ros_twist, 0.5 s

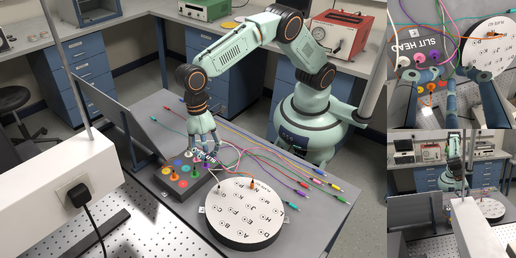R 568 -49 139, 1 24 -97, 62 76 19, 23, tips 0 -24 146, 15 9 146, -15 9 147. Base. Camera 1043 398 766, -53 -57 -63, -70 71 -4

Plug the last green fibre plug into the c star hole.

twist: {linear: {x: -0.130, y: 0.121, z: -0.002}, angular: {x: 0.04, y: 0.67, z: -0.80}}
gripper: {position: 0.022}
thumb: {thumb_x: 0.000, thumb_y: 0.000, thumb_z: 0.000}
index: {index_x: 0.000, index_y: 0.000, index_z: 0.000}
middle: {middle_x: 0.000, middle_y: 0.000, middle_z: 0.000}
cmd_vel: {linear: {x: 0.000, y: 0.000}, angular: {z: 0.000}}
